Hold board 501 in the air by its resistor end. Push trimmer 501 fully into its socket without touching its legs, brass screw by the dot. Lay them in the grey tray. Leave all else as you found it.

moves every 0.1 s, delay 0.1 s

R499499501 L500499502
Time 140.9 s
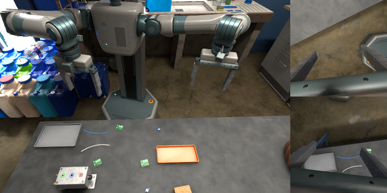C546 R430617376500600500596500473128e362561426 L567621386500600500404500527128e609575457

B504498501
B514493505
B527487511
B538481515
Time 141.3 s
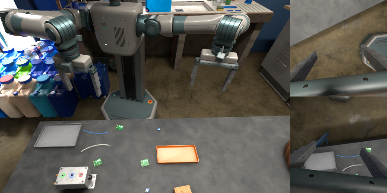C546 R429616372500600500597500475128e359561420 L566621384500600500403500525128e606574455

L497499498 B547477518
B551475519
B551476519
B546478518
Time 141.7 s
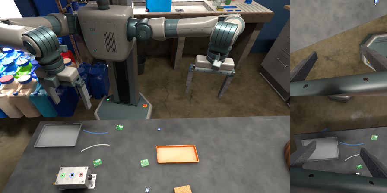C546 R422617354500600500598500479128e352561403 L558621373500600500402500520128e597574448

B537482515
B525488510
B512494505
hold
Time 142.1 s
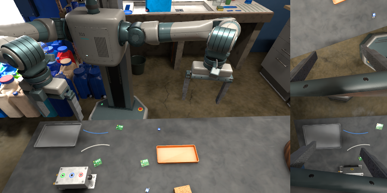C546 R418617341500600501599500483128e346561385 L554621365500600500401500517128e589576441

hold
R499499502
hold
hold
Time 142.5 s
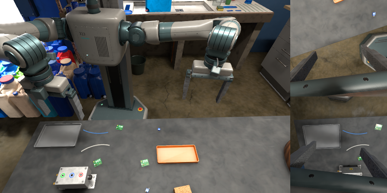C546 R419617343500600500599500483128e346561385 L555621367500600500401500517128e589575441

hold
hold
hold
hold
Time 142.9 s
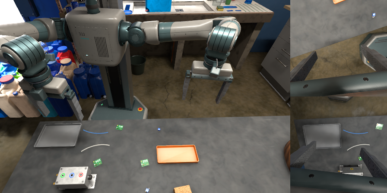C546 R419617342500600500599500483128e346561385 L554621366500600500401500517128e589575441

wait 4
L500500502
L499502503500499501500
L499504503e501504501
L499505503500498502500e501503502
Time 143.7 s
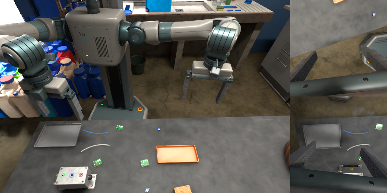C546 R419617342500600500599500483128e346561385 L554621366500600500401500516128e589575441

L499506504500498502500e501504502
L498507504500497502500e501505502
L497509504500497502500e501508501
L497510504501497502500e501508500
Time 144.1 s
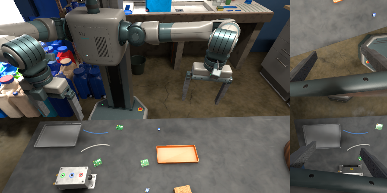C546 R419617342500600500599500483128e346561385 L554624367497600500401497514128e589579442

L496511504501497503500e501512499
L494512503501497503500e502513501
L492513503500497504500e501515498
L491514502500497504500e501515498
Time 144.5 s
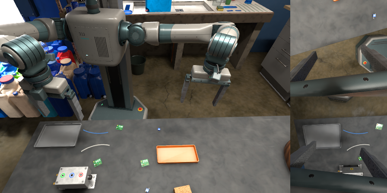C546 R419617342500600500599500483128e346561385 L553628367494600501401494510128e590582442

L489514502501498504500
L487515501501498503500
L484515499501499503500
L482515498501499503500e498524489
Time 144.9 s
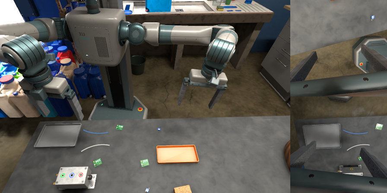C546 R419617342500600500599500483128e346561385 L550632367491600502401490508128e590585442

Re502500500 L480514497501499504500e497522486
L478513496e497519485
L476511494501500503500e496519481
L473510492500501503500e494517478
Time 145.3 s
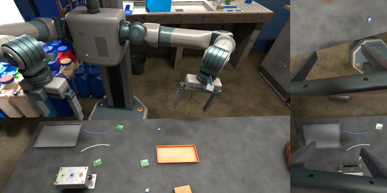C546 R419617342500600500599500483128e346560385 L544637366487599503401487507128e589593437

L473509492e493515478
L472507492500502502500e493512478
L472505492e491509475
L471503491500502501500e491507475
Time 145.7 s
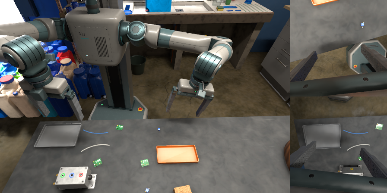C546 R419617342500600500599500483128e346560385 L537640364485599503401485508128e588596433

L472502491500502500500e490504474
L472501491500503499500e490502474
L473499492e489500474
L474497492499503498500e490497476
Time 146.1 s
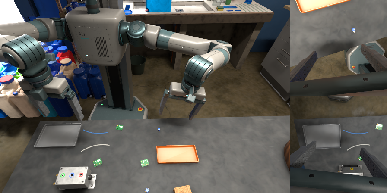C546 R419617342500600500599500483128e346560385 L528641360485599504402484510128e585598425

L476496492499502497500e489493475
L477495492499503497500e489491476
L479494493499502496500e490490478
L481493494499502496500e490489479
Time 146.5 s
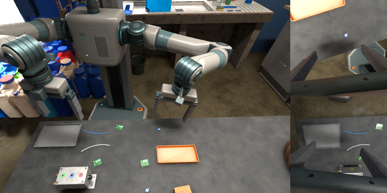C546 R419617342500600500599500483128e346560385 L520640357488599504402487513128e581595416

L483492494498502496500e490488480
L485492495498502496500e491489482
Re502502499 L487492495498502496500e491488484
L488492496499501496500e491488485
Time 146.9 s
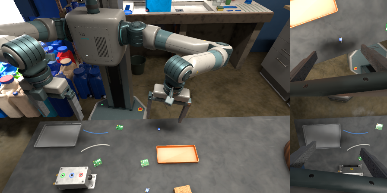C546 R419617342500600500599500483128e346560385 L515639355492600503401491515128e579592412

Re503501499 L490492497499501496500e492487487
L491492497499501496500e494487490
L493493498498501497500e494488492
L494493498498501497500e494489492
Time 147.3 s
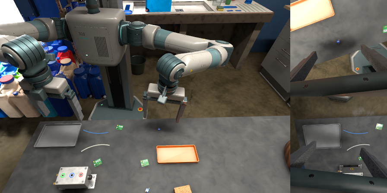C546 R419617342500600500599500483128e346560385 L512637354496600502401496516128e576588408

L495494499e495493493
L496495499499500498500e495494493
L497496500e496495495
L498497500
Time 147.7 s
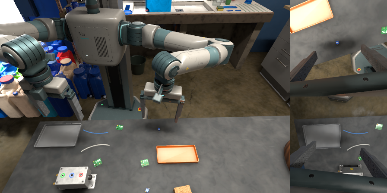C546 R419617342500600500599500483128e346560385 L511635353499600500401499517128e575585406

hold
L499498501500500499500
hold
hold
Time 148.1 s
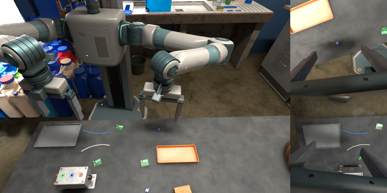C546 R419617342500600500599500483128e346560385 L511635353500600500401500517128e574585406

hold
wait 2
L498498502
hold
hold
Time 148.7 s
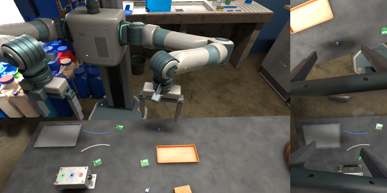C546 R419617342500600500599500483128e346560385 L510635353500600500401500517128e574584406

L499498502
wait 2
R494499504505506498460 L502504502500501500460
R487499508512513497460 L504512502500501500460
R478500512522522494460 L505524502500501500460
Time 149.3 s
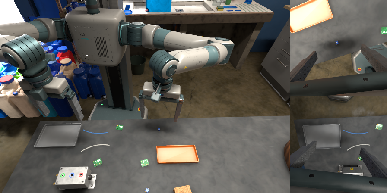C546 R419617342500600501598500482114e346560385 L510635353500600500401500517126e574584406

R471500516529530492460 L503533502499501500460
R468499517534535491460 L501536501499501500460
R466497518537537490461 L499533501499501500471
R467496518538538490500 L499526502500501500500
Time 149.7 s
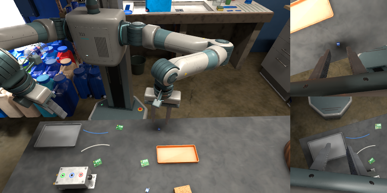C546 R410617347514595530588502452032e338569384 L512645353500600500402500518032e576589408

R467495517538538490500 L499519502
R467495515538539490500 L500512502
R467494513538539490500 L499507501
R467493511538539490500
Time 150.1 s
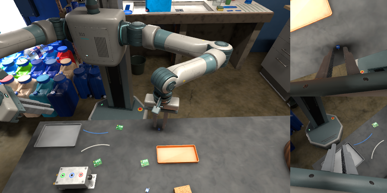C546 R401616351537578551566517427016e328577386 L512651354500600500402500519028e576590408

R467493510538538490500e444536527
R469493508535535491500
R473494506531531492500
R479496505524524493500
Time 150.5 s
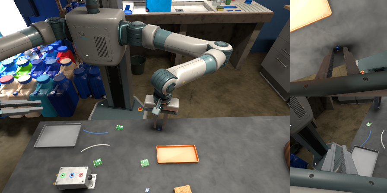C546 R390614354569547555533547418016e307590396 L512652353500600500402500519028e576590408

R484497503518517495500 L500499501
R490497502511511496500
R494498502507506498500
hold
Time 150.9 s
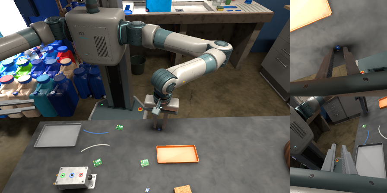C546 R386614355581534549521560423016e300594401 L512652353500600500402500519028e576590408

hold
R499499501500501500500
hold
hold
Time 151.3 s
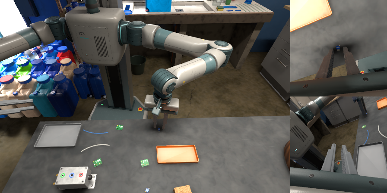C546 R385614355582532547520562424016e299595403 L512652353500600500402500519028e576590408

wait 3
R499499502
R499498503
hold
hold
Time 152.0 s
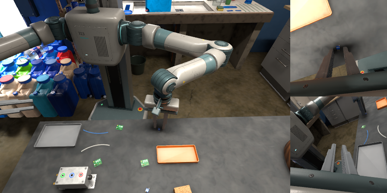C546 R385613355582532547519562424016e298595403 L512652353500600500402500519028e576590408

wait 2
L500500501
L500502501
L500504501
L499505501500501500500
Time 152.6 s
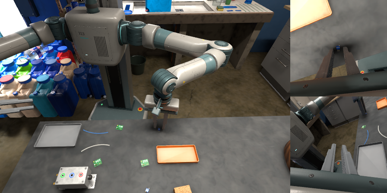C546 R385613355582532547519562424016e298595403 L512652353500600500402500519028e576590408

L499505501
L499505501
L499504501
L500503501
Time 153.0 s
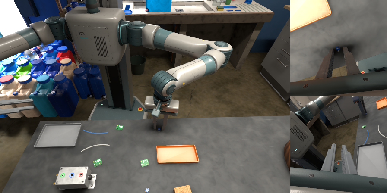C546 R385613355582532547519562424016e298595403 L512654353500600500402500520028e576591408

L500499501
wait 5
L500499501500499500500
L500498502500499500472
hold
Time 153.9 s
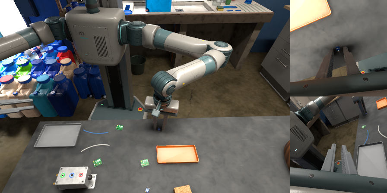C546 R385613355582532547519562424016e298595403 L512654353500600500402500520028e577591409

hold
hold
L499499501
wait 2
L499495501
L500490501
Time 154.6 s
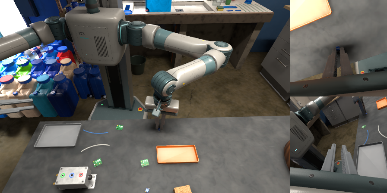C546 R385613355582532547519562424016e298595403 L512654354500600500402500519009e577591409

L500477501
L499464501
L494450501
L486442500500501500500
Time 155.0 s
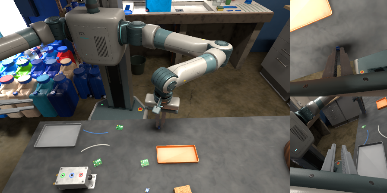C546 R385613355582532547519562424016e298595403 L512649354500600500402500519009e577589409

L470445499500502500500
L455454497500503500500e472480463
L439465496500503500500e461480453
L429474495500503500500e454480449
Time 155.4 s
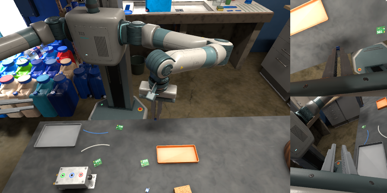C546 R385613355582532547519562424016e298595403 L505633353499600500402500520009e572584402

L423479495500503500500
L420481495500504500500
L419482495
R500499501501501500500 L418482494500504500500
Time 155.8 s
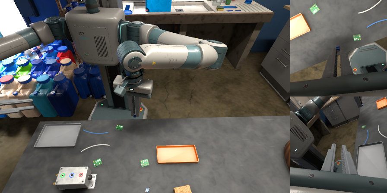C546 R385613355582532547519562424016e298595403 L483625351500600500403500524009e557578386

R503498499505506498500 L418482494e432482458
R507497497512512497500 L418482494499503501500e430481463
R512495493521522494500 L418483495499503501500e429473470
R516494489528530492500 L418482495499504501500e429470476
